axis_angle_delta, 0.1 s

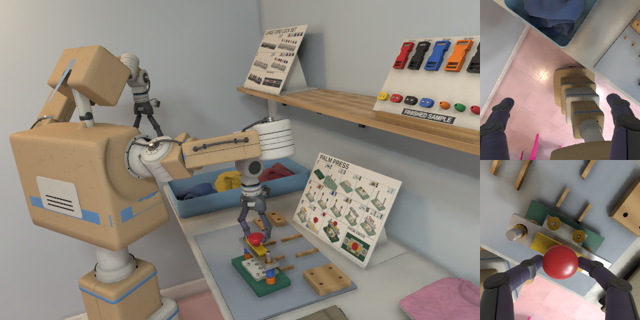R 243 -398 911, 0 1 -100, -13 -99 -1, 43, tips 0 -30 145, 0 30 146. L 377 159 1160, 0 0 -100, 0 -100 0, 126, tips 0 75 146, 0 -74 147. Base. Camera -624 -977 1497, 78 55 -30, 54 -83 -10

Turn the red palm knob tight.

right position: -0.1 0.0 0.0; rotation: 0.00 0.00 -1.00 29.0; gripper: 2.8; thumb: 0.0 1.6 -0.4; index: 0.0 -2.3 -0.6
left position: 0.0 0.0 0.0
base: 0.0 0.0 0.0
